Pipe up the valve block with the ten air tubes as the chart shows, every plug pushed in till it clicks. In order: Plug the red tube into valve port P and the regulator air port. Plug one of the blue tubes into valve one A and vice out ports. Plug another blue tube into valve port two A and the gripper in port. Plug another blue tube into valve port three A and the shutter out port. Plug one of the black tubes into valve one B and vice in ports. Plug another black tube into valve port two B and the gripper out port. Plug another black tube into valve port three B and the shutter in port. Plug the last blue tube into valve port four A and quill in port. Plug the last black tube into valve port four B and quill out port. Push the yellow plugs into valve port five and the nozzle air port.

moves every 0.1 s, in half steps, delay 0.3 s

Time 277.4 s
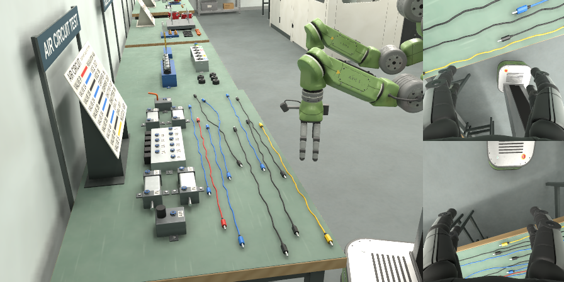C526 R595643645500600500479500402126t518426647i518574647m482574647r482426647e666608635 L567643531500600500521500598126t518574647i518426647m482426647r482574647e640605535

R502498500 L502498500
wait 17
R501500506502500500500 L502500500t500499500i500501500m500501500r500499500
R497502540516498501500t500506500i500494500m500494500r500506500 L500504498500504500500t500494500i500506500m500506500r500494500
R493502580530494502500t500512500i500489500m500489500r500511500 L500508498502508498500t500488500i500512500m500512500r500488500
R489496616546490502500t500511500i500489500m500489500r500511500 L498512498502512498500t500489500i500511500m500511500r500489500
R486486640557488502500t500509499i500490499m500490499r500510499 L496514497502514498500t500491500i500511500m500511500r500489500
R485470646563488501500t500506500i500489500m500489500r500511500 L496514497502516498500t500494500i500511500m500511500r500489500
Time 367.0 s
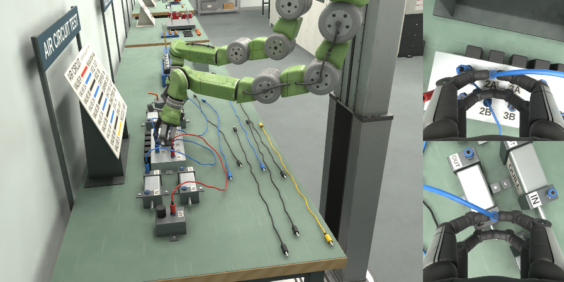C526 R451665682490591461403499523008t519489629i518513630m482505631r482495631e525602670 L445664588462592488471500596007t519510630i518487631m482495630r482505630e540606566

R502510498t500506496i501488494m500488493r500512493 L507524497501500496500t500485489i500526483m500521484r500479483
R502506498500500498500t500499500i500499500m500499500r500501500 L505512497500498500500t500495496i500512493m500506494r500494494
R503502496t500499500i500501500m500501500r500499500 L502506498t500504500i500499499m500492500r500509500
R505498497500500500500t500498500i500502500m500501499r500499499 L502502498502500498500t500506501i500496500m500488501r500512501
Rt500498500i500502500m500501499r500499499 L502498498t500506501i500495501m500487502r500510501
Rt500496500i500504500m500504499r500496499 Lm500490502
R502492498t500495500i500506500m500510499r500490499 L507488497t500501500m500497500r500502500
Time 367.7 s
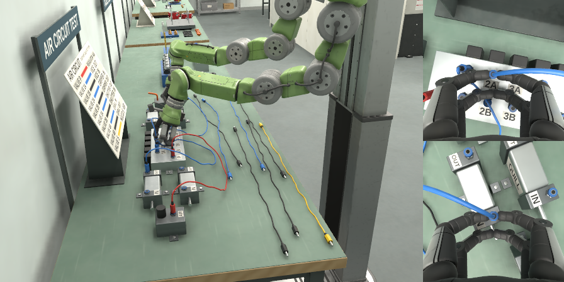C526 R451665682490591461403500523009t519488629i518513630m482506632r482494632e525602670 L445664587461591487470501596008t519511630i518487630m482494629r482505630e541607566

R502486500t500498501m500509500 L513476498i500498500m500501500
R505478505i500501501m500506500r500494500 L518460501500504500500t500499500
R508472512i500498501 L520444504498508498500t499500500i500498500m500501500r500501500
R511468518502498500500i500497500 L518432499494522489500i500499500
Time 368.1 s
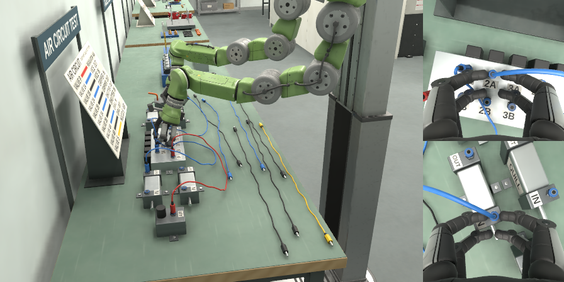C526 R452665682490591461403500523018t519484629i518518630m482511631r482489631e526602670 L445663588462592488471500596018t519517631i518483631m482481631r482516630e541606566

R514468523506494501500t500499500i500498500m500501500r500499500 L513426494489536482500t500501500i500501500m500499500r500501500
R520478532514490501500 L520442489486542479500i500501500r500501500
R529492542520486500500 L533464486486544479500
R534500545524482500500 L548484484486544477500
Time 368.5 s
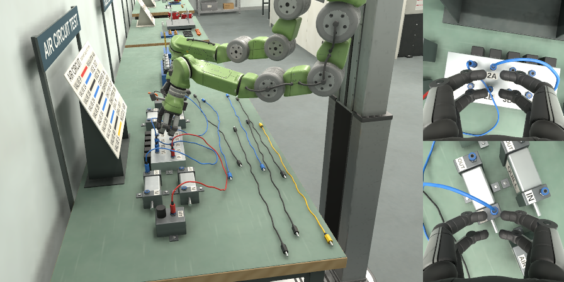C526 R453659685490592461403499523019t519483630i518518631m482517631r482483631e526600671 L449652588463592489479503598020t518517631i518481631m482483631r482517631e543603565

R536504545526480501500m500501500 L558496484486544477500
R537506543526482501500i500501500 L566508484488544477500
R537508543526482501500 L568516482488544477500
R535510543526482501500 L568520482486544477500
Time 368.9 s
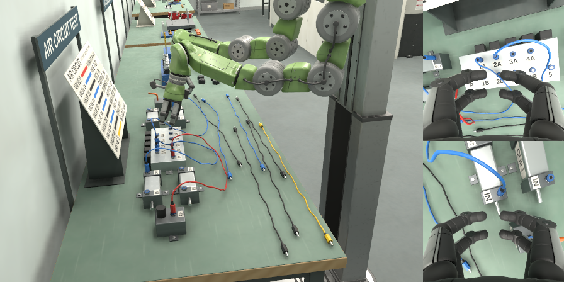C526 R458657694493596473401496513019t519482630i518518631m482517631r482483631e529600671 L456644586474596490512514598020t518518631i518482631m482482631r482518631e543599565

R533510543526482501500 L568520484486546477500
R533508543526482503500 L566522486486546477500
R535508543526482503500 L564526485486544479500
R535510541526482501500 L564530483486544477500
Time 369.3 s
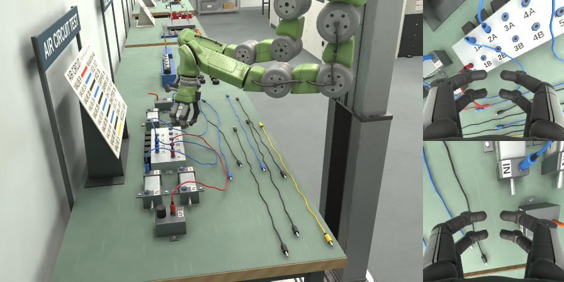C526 R464659703494599489400494499020t519482630i518518631m482518631r482483631e534605669 L468646583484598488541518589020t518518631i518482631m482482631r482518631e549600562

R535510541526482501500 L562532485486544477500
R535510541528482501500 L557534486486544479500
R533510541526482501500 L557536488486544479500
R532508538526482501500 L557538488486544477500
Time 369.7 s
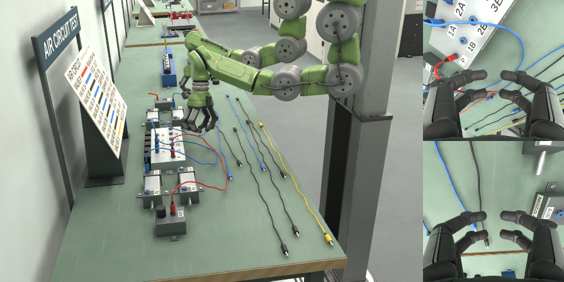C526 R471661713493600506401494485020t519482630i518518631m482518631r482483631e540612667 L482651580494598481571518568020t518518631i518482631m482482631r482518631e556603561

R530506536524484502500 L553538489488542477500
R526506527518488501500 L545534490489536482500
R516504515512492500500 L534524494492526488500
R509502508506496501500 L519514495495514493500
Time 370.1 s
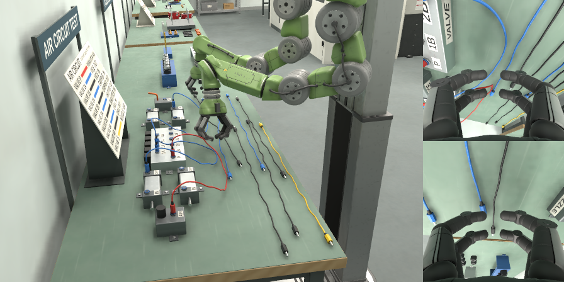C526 R479664725489596526405498469020t519482630i518518631m482518631r482483631e547618663 L496659577503595470593509535020t518518631i518482631m482482631r482518631e563606560

hold
R502498498502500500500
hold
hold
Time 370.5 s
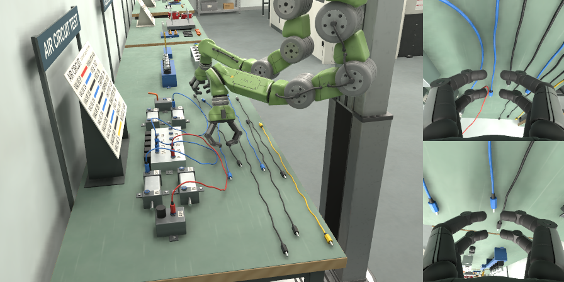C526 R482665729487593534407501462020t519482630i518518631m482518631r482483631e551621661 L503665576505593464599501516020t518518631i518482631m482482631r482518631e566609559

hold
hold
R500500498506500503500
R501504496513500506500
R503506496521500510500
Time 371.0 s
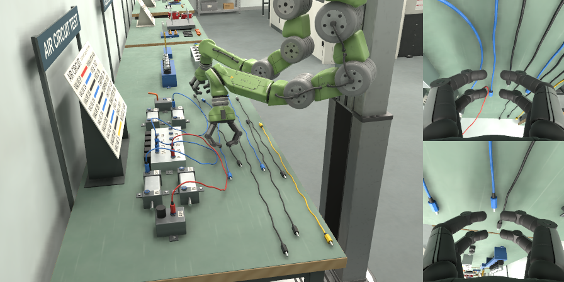C526 R482665729487593535407501462020t519482630i518518631m482518631r482483631e551621661 L503665576505593463599500515020t518518631i518482631m482482631r482518631e566609559

R505508495528500511500
R503508494532500514500
R503508492532498514500
R503508494532498514500
